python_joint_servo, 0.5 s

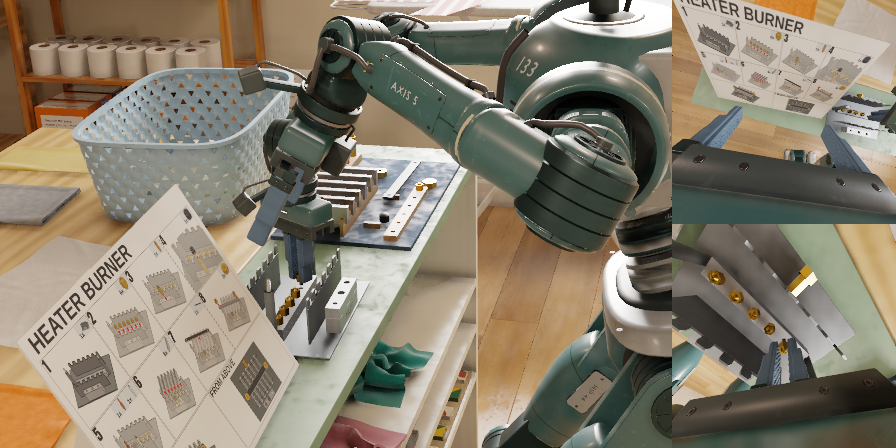R joints 87 19 -102 90 87 -76 17, 457 -36 53, 0 1 -100, 82 -57 0, 12. L joints 0 101 27 128 98 -82 39, 386 336 314, 47 -3 -88, -7 -100 -1, 110. Torso joints 375. Base. Camera 88 1441 792, 19 -90 -40, -98 -18 -5
right.servo_j([1.520, 0.324, -1.787, 1.574, 1.524, -1.333, 0.290])
right.gripper.move(0.012)
left.servo_j([-0.004, 1.769, 0.478, 2.239, 1.713, -1.427, 0.686])
left.gripper.move(0.110)
torso.move(0.375)
base.move(0.000, 0.000, 0.000)

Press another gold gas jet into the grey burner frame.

right.servo_j([1.500, 0.320, -1.796, 1.563, 1.506, -1.317, 0.288])
right.gripper.move(0.000)
